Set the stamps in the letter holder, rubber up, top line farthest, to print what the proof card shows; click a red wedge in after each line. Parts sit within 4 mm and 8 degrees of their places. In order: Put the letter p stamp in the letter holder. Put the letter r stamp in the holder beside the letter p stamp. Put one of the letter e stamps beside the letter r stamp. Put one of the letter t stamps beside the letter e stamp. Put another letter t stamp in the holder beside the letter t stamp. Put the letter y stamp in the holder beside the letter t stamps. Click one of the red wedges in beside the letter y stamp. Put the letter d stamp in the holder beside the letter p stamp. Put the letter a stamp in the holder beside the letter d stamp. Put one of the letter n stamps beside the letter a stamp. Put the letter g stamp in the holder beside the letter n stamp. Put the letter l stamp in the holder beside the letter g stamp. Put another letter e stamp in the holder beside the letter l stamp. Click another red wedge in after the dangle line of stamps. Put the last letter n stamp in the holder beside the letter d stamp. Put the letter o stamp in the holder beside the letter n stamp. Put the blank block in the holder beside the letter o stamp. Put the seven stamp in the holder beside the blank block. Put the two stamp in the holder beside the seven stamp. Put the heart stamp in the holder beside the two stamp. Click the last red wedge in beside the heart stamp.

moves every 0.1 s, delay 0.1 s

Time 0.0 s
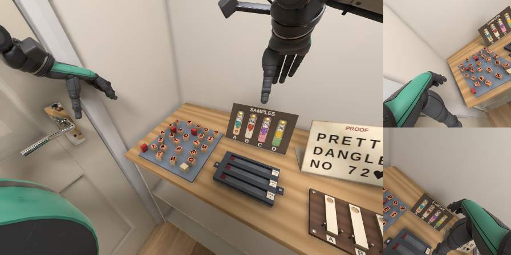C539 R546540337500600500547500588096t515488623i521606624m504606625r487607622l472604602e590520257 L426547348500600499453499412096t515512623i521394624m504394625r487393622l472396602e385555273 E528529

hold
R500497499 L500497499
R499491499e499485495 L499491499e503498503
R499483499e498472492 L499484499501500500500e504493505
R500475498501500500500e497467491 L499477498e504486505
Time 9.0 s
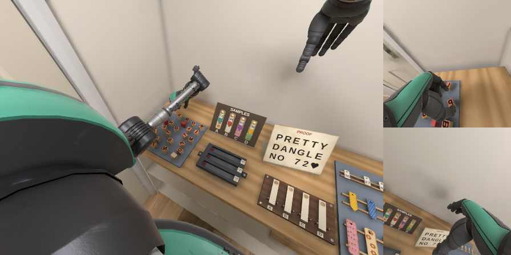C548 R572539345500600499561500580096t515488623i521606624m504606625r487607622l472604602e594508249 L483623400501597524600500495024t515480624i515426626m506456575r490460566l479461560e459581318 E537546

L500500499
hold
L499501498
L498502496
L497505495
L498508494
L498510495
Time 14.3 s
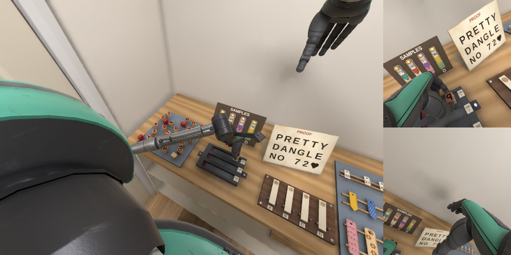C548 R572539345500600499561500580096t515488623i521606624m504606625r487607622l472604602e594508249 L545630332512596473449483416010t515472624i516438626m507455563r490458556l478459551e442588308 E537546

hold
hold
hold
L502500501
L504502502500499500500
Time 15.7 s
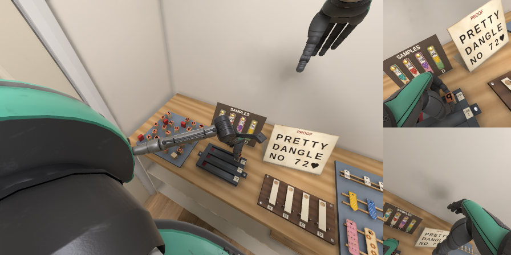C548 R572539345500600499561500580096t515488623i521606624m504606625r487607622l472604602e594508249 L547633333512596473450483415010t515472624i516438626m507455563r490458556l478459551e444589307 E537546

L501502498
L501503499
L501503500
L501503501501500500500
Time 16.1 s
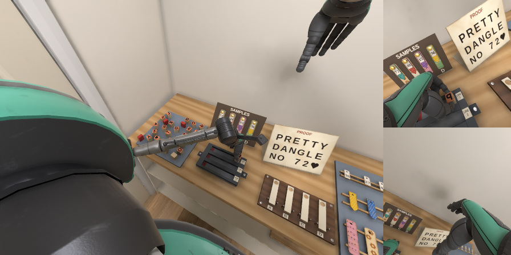C548 R572539345500600499561500580096t515488623i521606624m504606625r487607622l472604602e594508249 L547634332512596474451483414010t515472624i516438626m507455563r490458556l478459551e445589307 E537546

L501503500504500498500
L501503497506500496500
L500504496507500495500
L499504496508500495500
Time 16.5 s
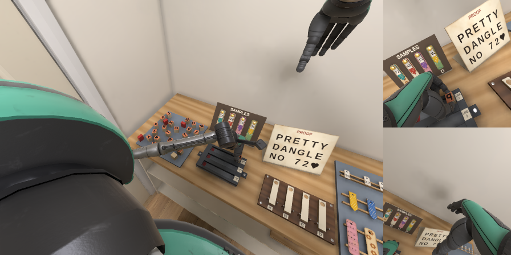C548 R572539345500600499561500580096t515488623i521606624m504606625r487607622l472604602e594508249 L548635332515597480451490414010t515472624i516438626m507455563r490458556l478459551e444590305 E537546

L499504496508500496500
L500502497505500497500
hold
hold
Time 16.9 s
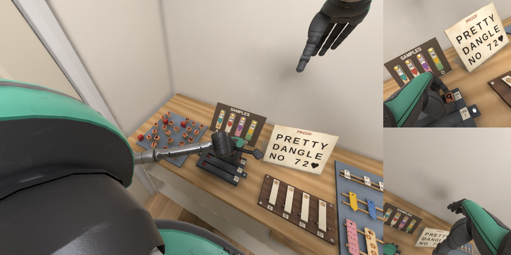C548 R572539345500600499561500580096t515488623i521606624m504606625r487607622l472604602e594508249 L547636331520597489450500413010t515472624i516438626m507455563r490458556l478459551e440591302 E537546

L500501500t501491498i501509497
L500502500t500498500i500502500
Lt500501500i500499500
Lt500502500i500499500
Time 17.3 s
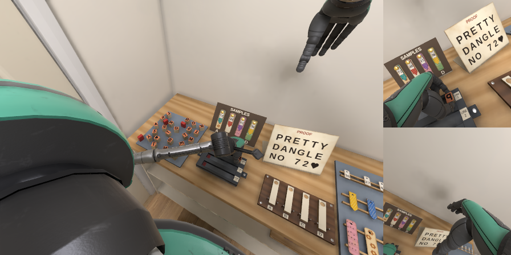C548 R572539345500600499561500580096t515488623i521606624m504606625r487607622l472604602e594508249 L547636331520597489450500413011t515473624i515437626m507455563r490458556l478459551e440591302 E537546

Lt500502500i500498500
L500501499t500503500i500498500
L499500499t500508500i500490500m500500502r500501502l500501501
L499499499t500511500i500487499m500503504r501503503l501503503
L500496499t500511500i500488499m500502507r500501506l501502505
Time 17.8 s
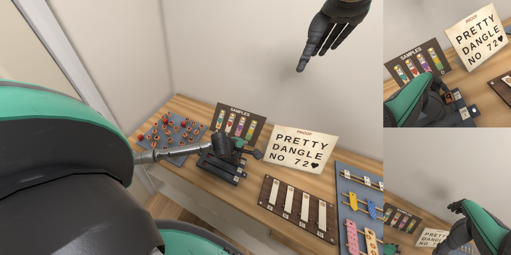C548 R572539345500600499561500580096t515488623i521606624m504606625r487607622l472604602e594508249 L547636331520597489450500413020t515478624i515430626m507455564r490459557l478459552e440591302 E537546

L500492499t500505501i500496500m500501507r500500504
L500485500t500498500i500501500m500499506r500501503
L500478501t500495500i500503500m499499504r500500502l500500502
L498476502500501501500r500500502
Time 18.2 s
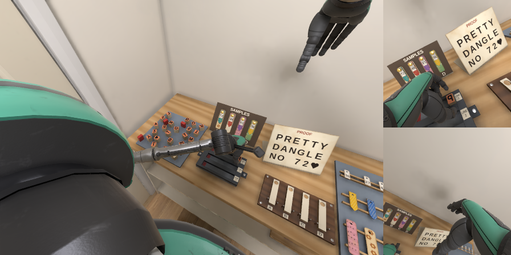C548 R572539345500600499561500580096t515488623i521606624m504606625r487607622l472604602e594508249 L547632331520597488450500413028t515484624i515424625m507457572r490460563l479461556e440591303 E537546

L496478505500503501500r500500502l500500502e496491512
L489486514501507502500m500500501r500500502e489485515
L482494524502512503500r500500502l501500502
L474497535503517504500
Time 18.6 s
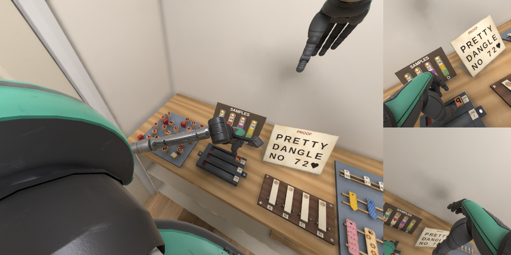C548 R572539345500600499561500580096t515488623i521606624m504606625r487607622l472604602e594508249 L544624335517598488444500417025t515481624i515425625m506457574r490460565l478461558e438587307 E537546

L468499543504521504500
L465499547505523504500
L464499548505523504500
L464500548506523504500
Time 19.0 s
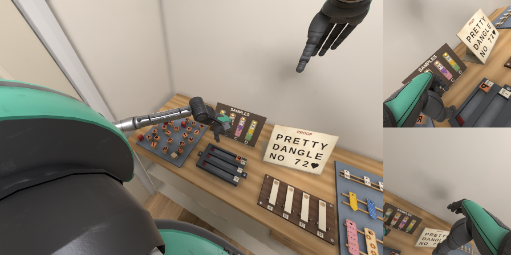C548 R572539345500600499561500580096t515488623i521606624m504606625r487607622l472604602e594508249 L528624356506599491419500442025t515481624i515425625m506457574r490460566l479461560e426571317 E537546

L465501546506523504500
L469503541506521503500
L474506534505517502500
L482510522503512501500
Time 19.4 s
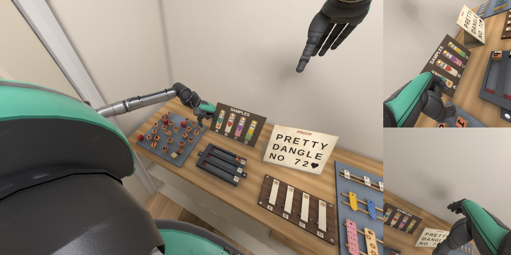C548 R572539345500600499561500580096t515488623i521606624m504606625r487607622l472604602e594508249 L515625373501600498406500466025t515481624i515425625m506457574r490460566l479461560e424565319 E537546

L490511512502507501500
L496510505
L499507501501501500500
L500504499
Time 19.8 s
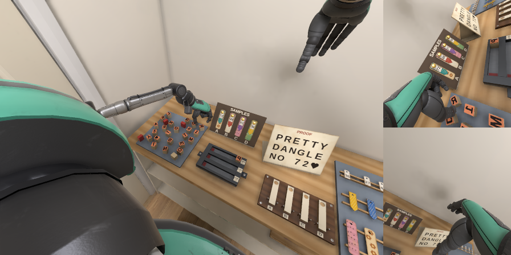C548 R572539345500600499561500580096t515488623i521606624m504606625r487607622l472604602e594508249 L511629378500600500403500474025t515481624i515425625m506457574r490460566l479461560e426566320 E537546

hold
L500500500
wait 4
L499503500t500498500i500501500
L499507500499501500500t500496500i500504500
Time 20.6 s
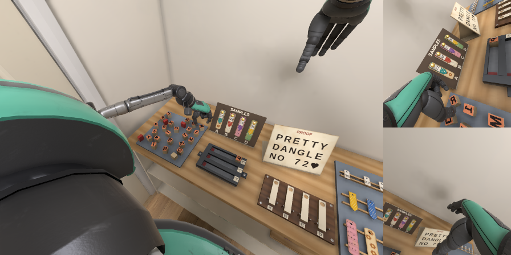C548 R572539345500600499561500580096t515488623i521606624m504606625r487607622l472604602e594508249 L511630378500600500403500475025t515481624i515425625m506457574r490460566l479461560e426566320 E537546

L499509500t500496500
L499509500500501500500t500496500i500504500
L499508500t500496500i500504500
L500506499t500496500
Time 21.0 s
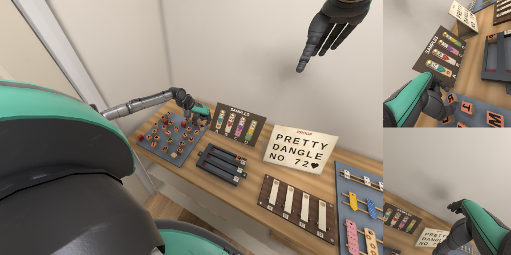C548 R572539345500600499561500580096t515488623i521606624m504606625r487607622l472604602e594508249 L511635378500600500403500476017t515476624i516430625m506457574r490460566l479461560e427568319 E537546

L500505499t500496500i500504500
Lt500496500
L500501500t500496500i500504500
Lt500496500i500504500
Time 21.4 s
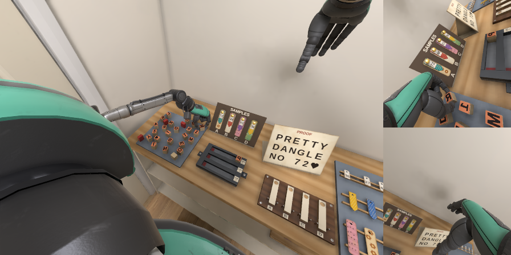C548 R572539345500600499561500580096t515488623i521606624m504606625r487607622l472604602e594508249 L511636378500600500403500476010t515471625i516434626m506457574r490460566l479461560e427569319 E537546

Lt499500500i499499500
Lt500495499i500504499m500500499r500500499l500500499
L500497500t501490497i501510497m500500497r500500497l500500498
L500493500t502486496i502514496l501500497
L500485500m500500497r500500497
L500479499t501487496i502514496m500500497r500500497l501499497
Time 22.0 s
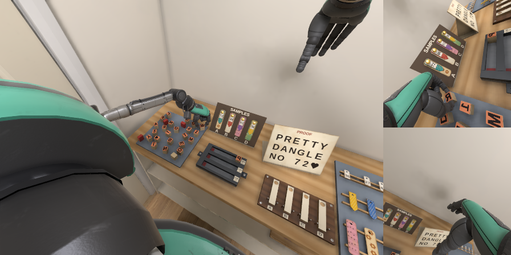C548 R572539345500600499561500580096t515488623i521606624m504606625r487607622l472604602e594508249 L511635378500600500403500476008t515469624i515435625m506456572r490460564l479461558e427568319 E537546

L501476497500499501500m500500497r500500497
L504478493499497501500m500500497r500500497l500500498
L512486484498491501500m500500497r500500497l500500498
L521493473497485502500
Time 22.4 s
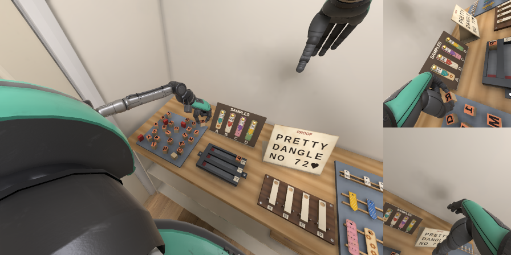C548 R572539345500600499561500580096t515488623i521606624m504606625r487607622l472604602e594508249 L512626376499600499403499474008t515469624i516435625m506456568r490460560l479460554e424565320 E537546

L529498460496479503500m500500497r500499498l500499498
L534500452496474504500
L537501447496471505500
L538501449496470505500m500499498r499499499l500499499
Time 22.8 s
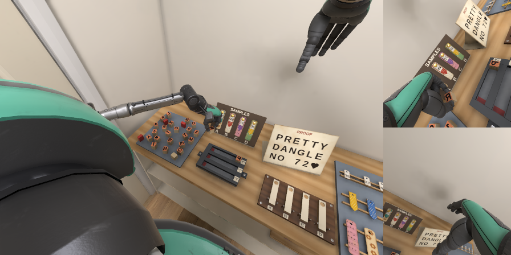C548 R572539345500600499561500580096t515488623i521606624m504606625r487607622l472604602e594508249 L523624361496600494415493448008t515469624i516435625m506456564r491460558l479460552e426568319 E537546

L536503454497473505500
L532507460498478505500
L524511471499485504500r500499499
L516513482499491502500
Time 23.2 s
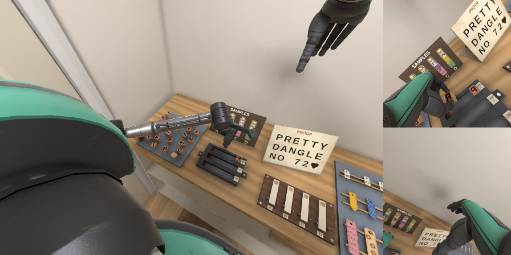C548 R572539345500600499561500580096t515488623i521606624m504606625r487607622l472604602e594508249 L539626339492599486444484418009t515469624i516435625m506455563r490459557l478459551e445582315 E537546

L508511491
L503509496
L501505499
hold
